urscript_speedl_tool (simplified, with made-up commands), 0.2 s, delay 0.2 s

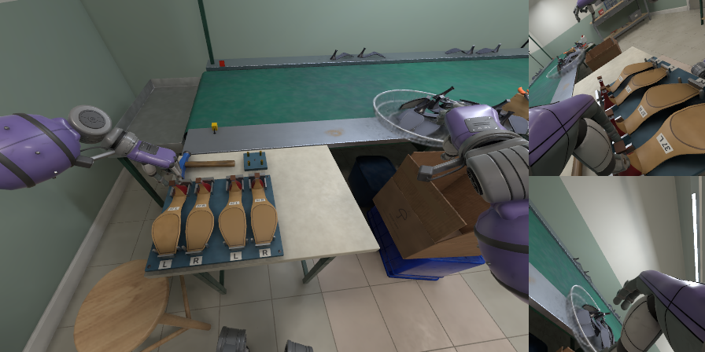R 421 256 330, 52 71 47, 7 -58 81, 68, tips 15 5 124, 23 88 125, 6 88 125, -10 41 66. L -280 421 330, 2 100 -4, -99 1 -14, 11, tips 15 -28 125, 15 -64 126, 6 -44 69, -10 -41 61. Base. Head 10 50. Camera 510, 0 77 64, 100 0 0

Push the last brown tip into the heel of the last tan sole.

right: speedl(in_tool([0.000, 0.000, 0.000, 0.00, 0.00, 0.00]), a=5)
right: rq_move(74)
right: set_thumb([0.000, 0.000, 0.000])
right: set_index([0.000, 0.000, 0.000])
right: set_middle([0.000, 0.000, 0.000])
right: set_ring([0.000, 0.000, 0.000])
left: speedl(in_tool([0.000, 0.000, 0.000, 0.00, 0.00, 0.00]), a=5)
left: rq_move(210)
left: set_thumb([0.000, -0.005, 0.002])
left: set_index([0.000, 0.000, 0.000])
left: set_middle([0.000, 0.000, 0.009])
left: set_ring([0.000, 0.001, 0.006])
set_base([0.000, 0.000, 0.00])
set_head([0.00, 0.00])
